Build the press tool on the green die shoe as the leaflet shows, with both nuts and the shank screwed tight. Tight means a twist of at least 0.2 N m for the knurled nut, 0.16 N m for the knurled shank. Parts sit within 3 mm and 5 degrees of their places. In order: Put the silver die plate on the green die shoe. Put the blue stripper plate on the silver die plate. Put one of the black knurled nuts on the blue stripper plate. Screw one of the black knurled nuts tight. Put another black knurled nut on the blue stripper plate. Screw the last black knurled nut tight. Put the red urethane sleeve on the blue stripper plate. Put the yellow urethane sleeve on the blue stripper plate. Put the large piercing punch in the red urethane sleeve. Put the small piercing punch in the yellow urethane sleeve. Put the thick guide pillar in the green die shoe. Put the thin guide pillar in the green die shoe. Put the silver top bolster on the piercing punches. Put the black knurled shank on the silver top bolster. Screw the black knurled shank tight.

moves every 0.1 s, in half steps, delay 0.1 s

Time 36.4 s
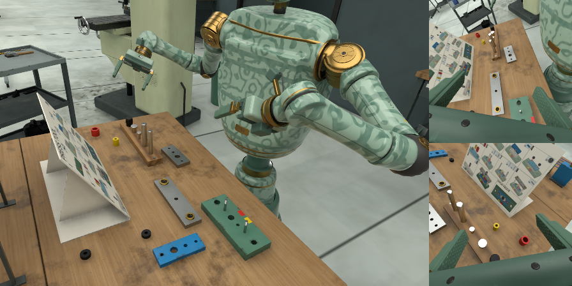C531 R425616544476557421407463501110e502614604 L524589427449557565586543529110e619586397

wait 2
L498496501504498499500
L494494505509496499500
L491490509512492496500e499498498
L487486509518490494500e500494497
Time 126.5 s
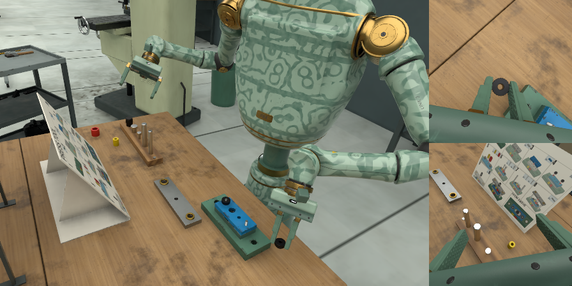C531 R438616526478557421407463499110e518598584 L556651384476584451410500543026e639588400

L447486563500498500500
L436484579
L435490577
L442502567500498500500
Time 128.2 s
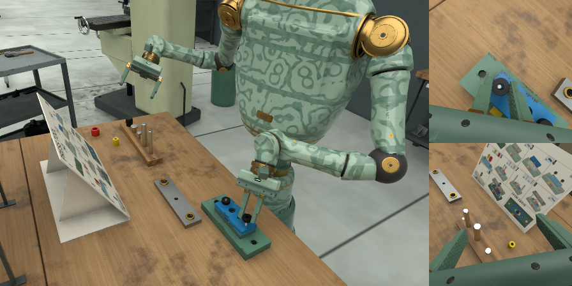C531 R438616526478557421407463499110e518598584 L538655406477584451409500542026e619603412

L501508502
L501504502
L500502500
hold
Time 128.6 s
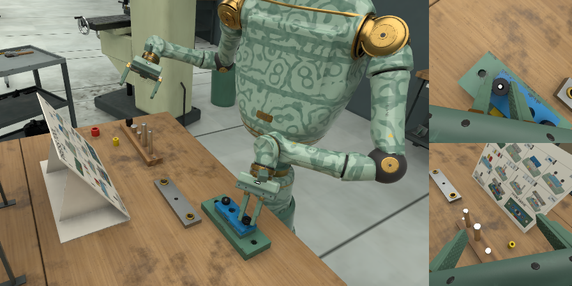C531 R438616526478557421407463499110e518598584 L538657406477584451409500542026e619603412

hold
L498498501500500500513
hold
hold
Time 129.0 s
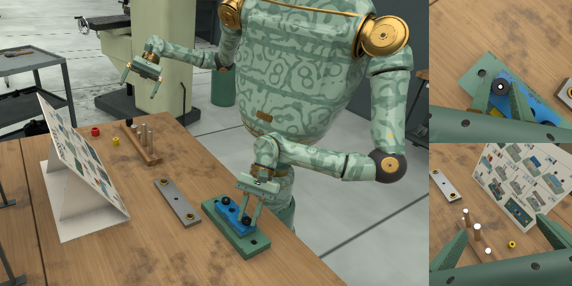C531 R438616526478557421407463499110e518598584 L538657406477584451409500542039e619603412

hold
L503500500502500499500
L503502500517500490500
L503504500536500481500
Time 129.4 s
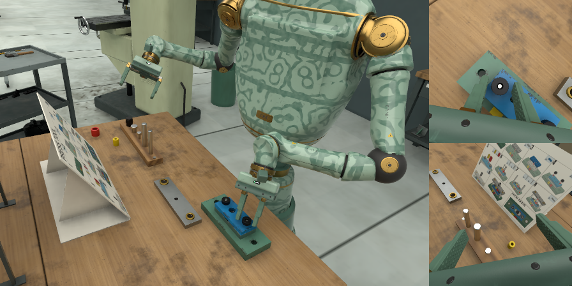C531 R438616526478557421407463499110e518598584 L538657407478585453409500542039e619603412

L501506502546500479500
L501504502546500479500
L502504503546500479500
L504502505545506480484
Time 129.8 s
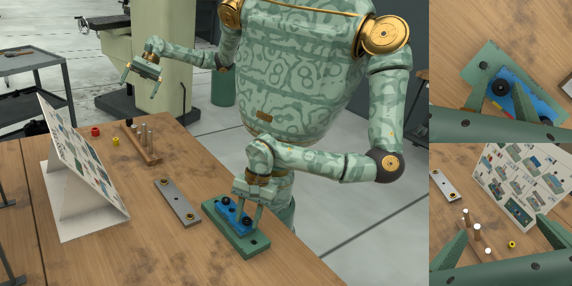C531 R438616526478557421407463499110e518598584 L538658407493598483409501542039e615601408

L501500504527542486500
L500498500508580494500
L500498500502598499500
L500498500500602500500
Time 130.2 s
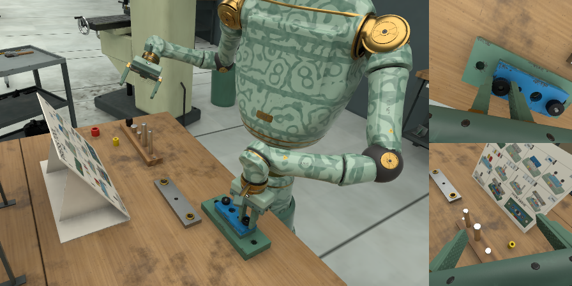C531 R438616526478557421407463499110e518598584 L538658408500600500433500574026e611597404

L498498501501602502495
L498498501501602502500
L498498501501602502500e500494493
L498498501500586500510
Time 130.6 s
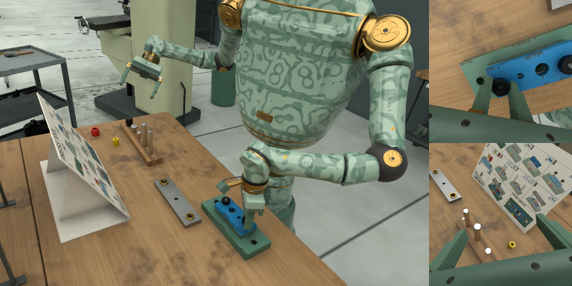C531 R438616526478557421407463499110e518598584 L539658407500600500504500600026e610594401

L500498503500512500509
L500498503500432500500
L500500500500396500500
L502502499500390500500
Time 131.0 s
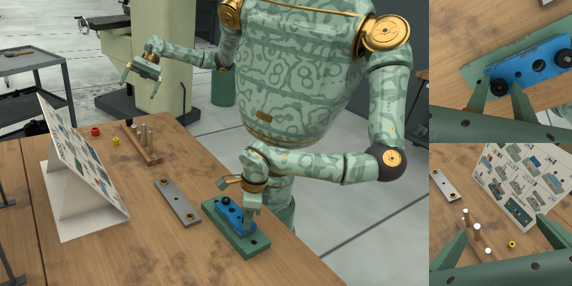C531 R438616526478557421407463499110e518599584 L538658408500600500495500600035e610594401

L502500499500388500500e505514516
L500498500500388500500
L500500500497390500500
L500500500497390500500
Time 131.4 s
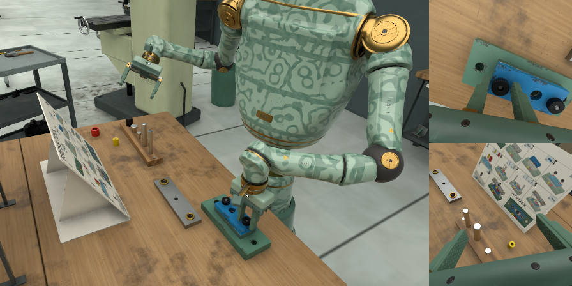C531 R438616526478557421407463499110e518598584 L538658407500600500422500562035e611597404

L500500500500390500500
L500500500500388500500
L503500500499390498500e500516520
L501498502499390498500
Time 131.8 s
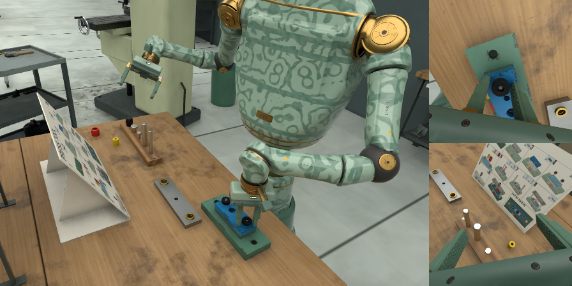C531 R438616526478557421407463499110e518598584 L538658407500600500401500483035e611599407

L500498500500390500500
L500500500500390500500
L500500500499388498500
L500500500499390498500e497518527
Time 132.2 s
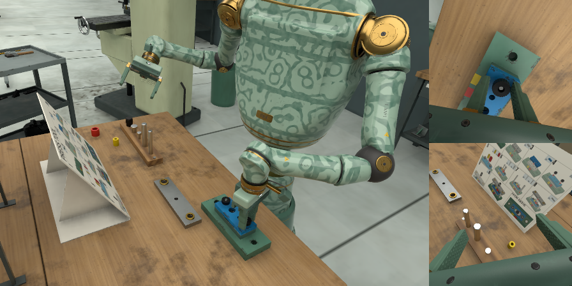C531 R438616526478557421407463499110e518598584 L538658408500600501447501415035e611603411

L500500500497390500500
L500498500498390501500
L500498500500390500500
L501500502500390500500
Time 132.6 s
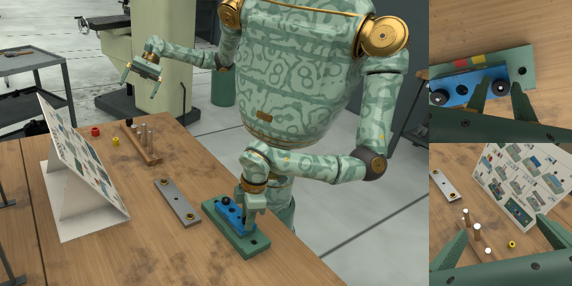C531 R438616526478557421407463499110e518598584 L538658407500600500527500404035e610606417

L500500500499390498500
L500500500499388498500
L500500500500390500500e489520545
L500500500498390501500
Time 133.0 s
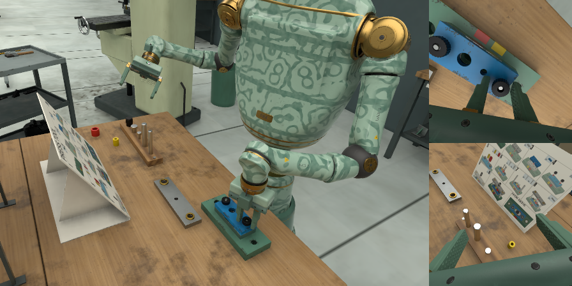C531 R438616526478557421407463499110e518598584 L538658407500600501590500457035e609610424

L500500500497390500500
L500498500499406498488
L501500502500482500500
L500500500498566501500
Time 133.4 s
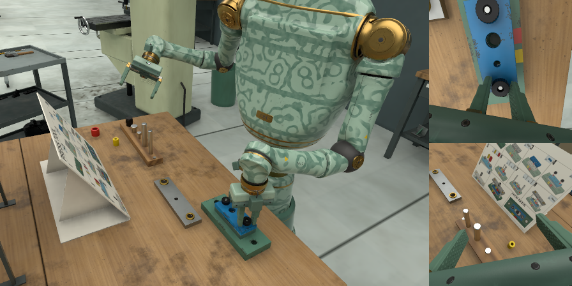C531 R438616526478557421407463499110e518599584 L538658408500600501597500525026e605613435

L500500500500606500500
L500500500500612500500
L500500500500612500495
L501500502502610499500
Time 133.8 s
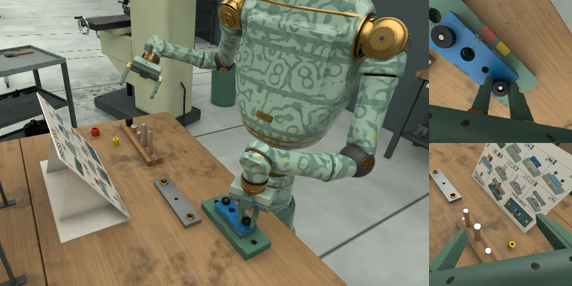C531 R438616526478557421407463499110e518599584 L538658408500600500587500451026e608611427

L501500502502610499500
L501500502500612500500
L501500502500612500500
L501500502502610499500
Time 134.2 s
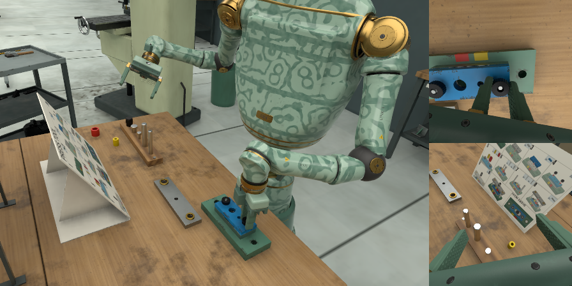C531 R438616526478557421407463499110e518599584 L538658407500600500521500402026e610607418

L501500502502610499500
L501500502502612499500
L501500502502610499500
L501500502502610499500e499488486
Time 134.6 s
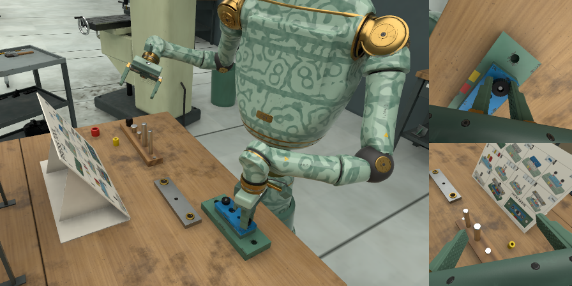C531 R438616526478557421407463499110e518599584 L538658407500600500442500419026e611603411

L501500502502610499500
L501500502502610499500
L501500502502612499500
L501500502502610499500
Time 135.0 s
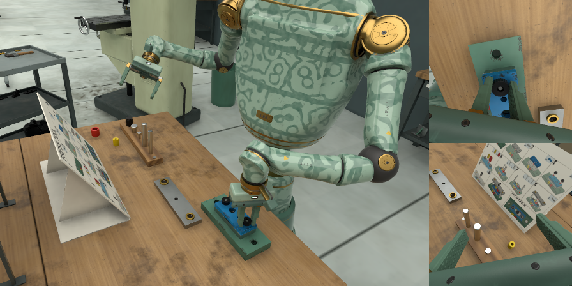C531 R438616526478557421407463499110e518598584 L538658407500600500401500489026e611600408

L501500502502610499500
L501500502500610500500e500492490
L501500502500610500500
L501500502502612499500
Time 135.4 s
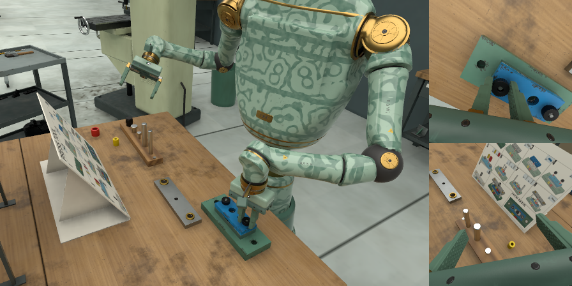C531 R438616526478557421407463499110e518598584 L538658407500600499426500567026e610597404

L502500503502612499500
L501500502503610500500
L501502502503610500500
L501500502500604500500e499494496
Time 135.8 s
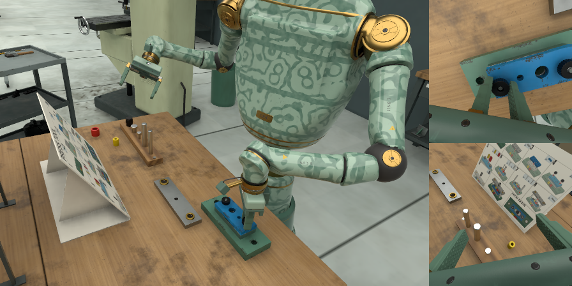C531 R438616526478557421407463499110e518598584 L538658407500600500500500600026e610594401

L501500502500564500500
L501500502500522500500
hold
hold
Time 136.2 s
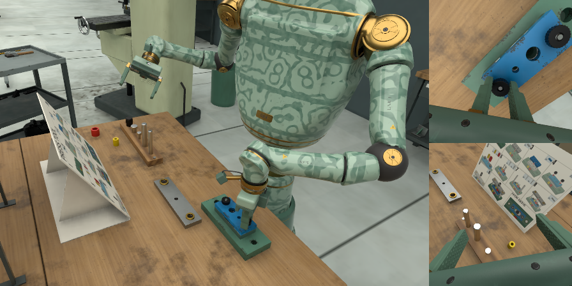C531 R437616526478557421407463499110e518598584 L538658407500600500539500592026e610593400

L500500500500500500500
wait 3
L501500502500452500510
L501500502500406500509
L501500502500390500500
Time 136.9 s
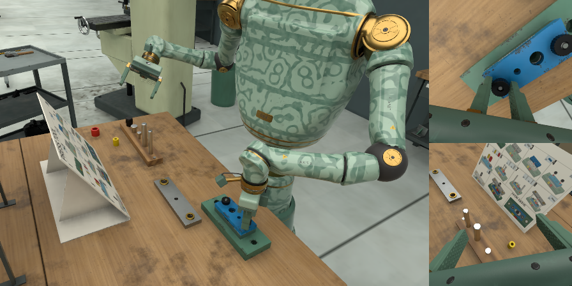C531 R438616526478557421407463499110e518598584 L538658408500600500515500599036e610594401

L503500500500390500500
L502500499497388500500
L499500498497388500500e500516517
L500500500500388500500
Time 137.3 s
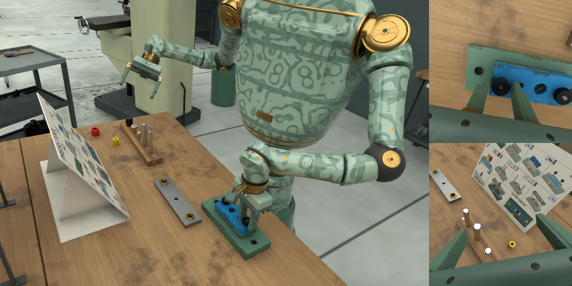C531 R438616526478557421407463499110e518598584 L538658407500600500437500577035e610596403

L501498502500390500500
L501498502499390498500
L500500500499390498500
L500500500500390500500e500516520
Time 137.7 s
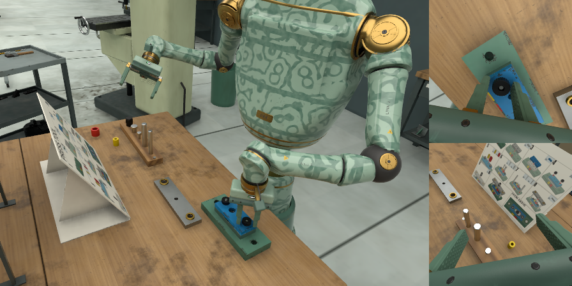C531 R438616526478557421407463499110e518598584 L538658408500600500400500504035e611599406

L500500500498390501500
L500500500497390500500
L500500500499390498500
L500500500500390500500
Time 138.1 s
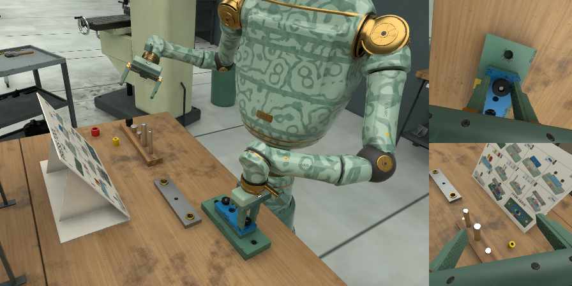C531 R438616526478557421407463499110e518598584 L538658408500600500430500428035e611602410

L500498500500390500500
L500498500499390498500e498518528
L500500500499390498500
L501500502500390500500
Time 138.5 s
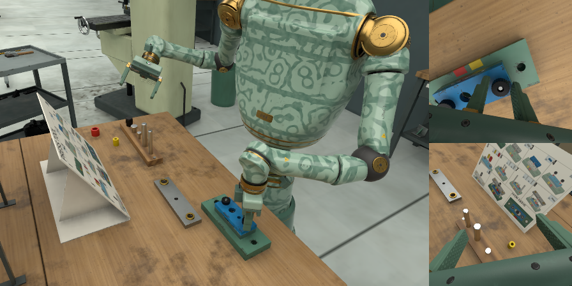C531 R438616526478557421407463499110e518598584 L538658408500600501507501400035e611605415

L500500500498390501500
L500500500497388500500
L500500500499390498500
L500498500500390500500
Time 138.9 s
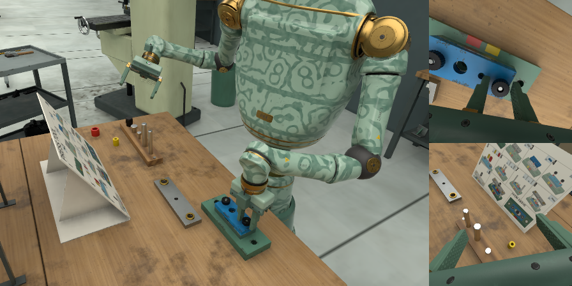C531 R438616526478557421407463499110e518598584 L538659408500600500579500439035e610609422

L500498500498388501500
L500500500497390500500
L500500500499406498488
L500500500500484500500
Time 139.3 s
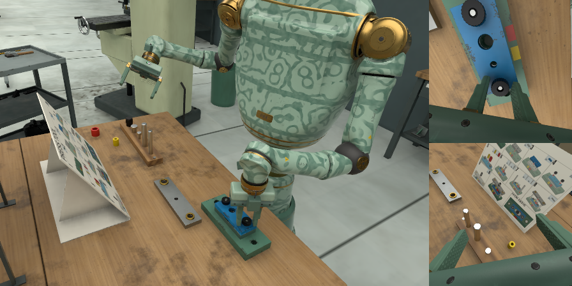C531 R438616526478557421407463499110e518598584 L538658408500600500599500517034e607612431

L501500502500566500500
L501500502500604500500
L501500502501612502495
L501500502501612502500
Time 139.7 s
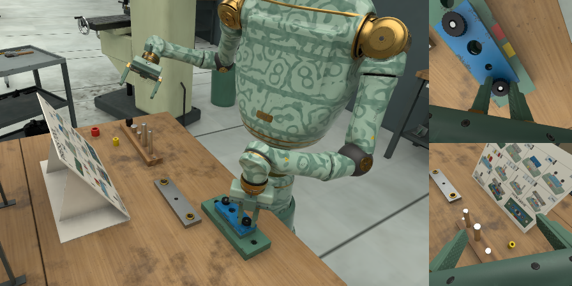C531 R438616526478557421407463499110e518598584 L538658407500600500596500471026e608611428

L501500502502610499500
L501500502502610499500
L501500502502610499500
L501500502500610500500
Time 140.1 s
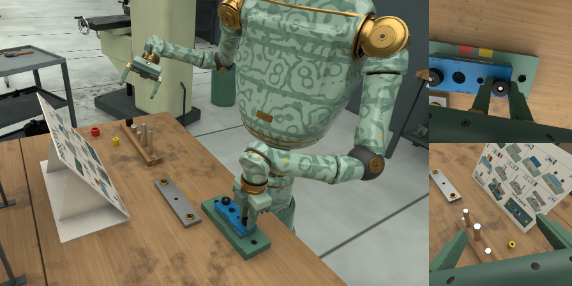C531 R438616526478557421407463499110e518598584 L538658407500600500542500409026e610607419

L501500502500610500500
L501500502502612499500
L501500502502612499500e501488482
L501500502502610499500
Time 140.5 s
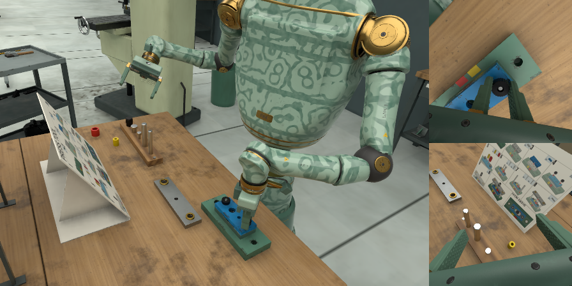C531 R438616526478557421407463499110e518598584 L538658407500600500460500409026e611603412

L501500502502610499500
L501500502502610499500
L501500502502610499500
L501500502502610499500
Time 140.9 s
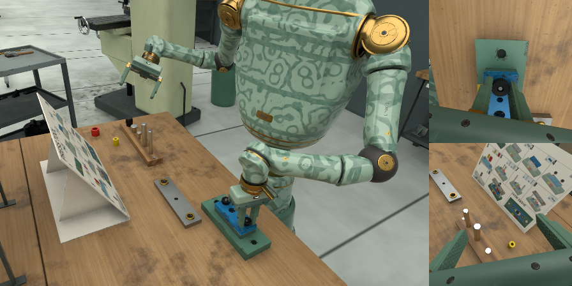C531 R438616526478557421407463499110e518598584 L538658407500600500405500469026e611600408

L501500502502610499500
L501500502500610500500e500492490
L501500502501610502500
L501502502502612499500
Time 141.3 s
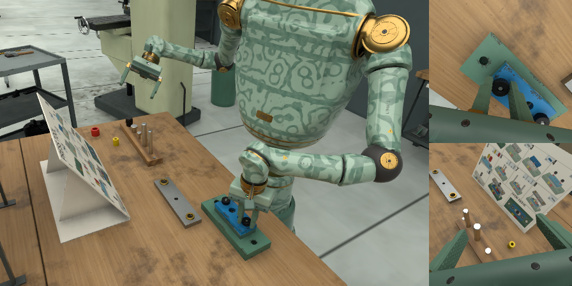C531 R438616526478557421407463499110e518598584 L538659407500600499413500550026e610598405

L501500502502610499500
L501500502502610499500
L501500502500610500500
L501500502501612502500e501494494
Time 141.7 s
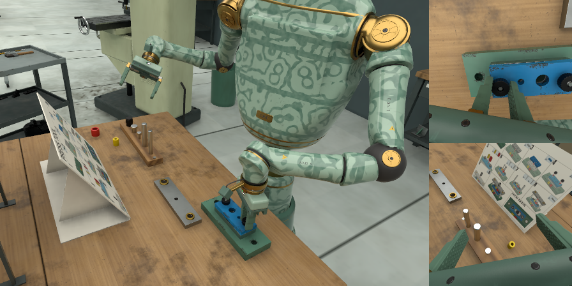C531 R438616526478557421407463499110e518598584 L538659407500600499479501598026e610595401

L501500502502596499510
L501500502502516499509
L501500502500434500500
L500500500500396500500
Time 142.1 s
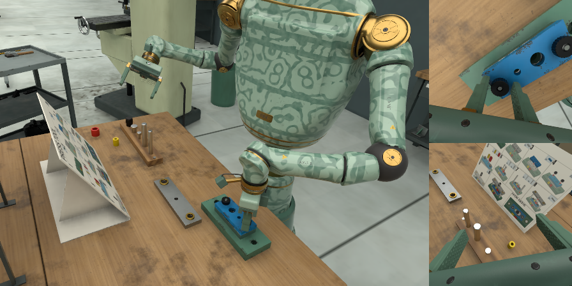C531 R438616526478557421407463499110e518598584 L538659408500600500514500599036e610593400

L500498500500390500500
L500500500498390501500
L500500500497390500500e503516518
L500500500499390498500
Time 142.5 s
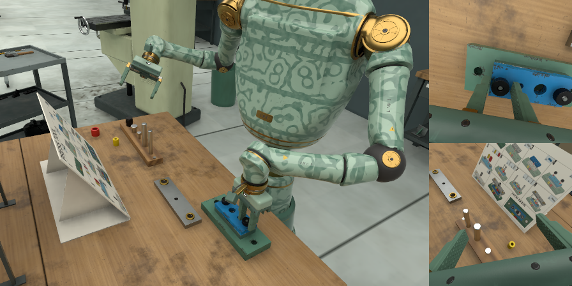C531 R438616526478557421407463499110e518598584 L538659408500600500437500577035e610595402

L500498500500388500500
L500498500500390500500
L502500499499390498500
L500500500499390498500
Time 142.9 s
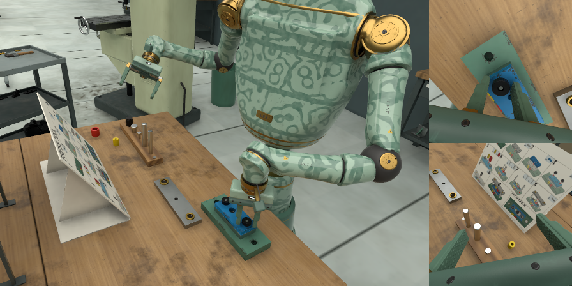C531 R438616526478557421407463499110e518598584 L538659408500600500400500505035e611598406

L500500500497390500500e501518522
L500500500498390501500
L501500502500390500500
L500500500500390500500
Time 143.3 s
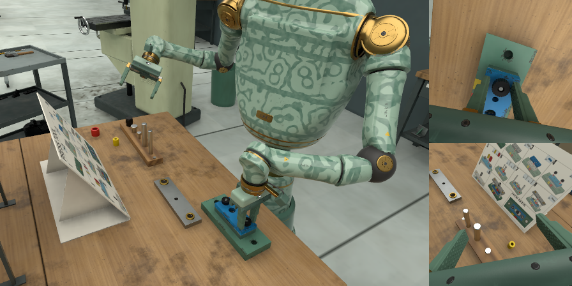C531 R438616526478557421407463499110e518599584 L538659408500600500430500428035e611602410

L500500500499390498500
L500498500499390498500
L500498500499388498500e498518531
L501500502498390501500
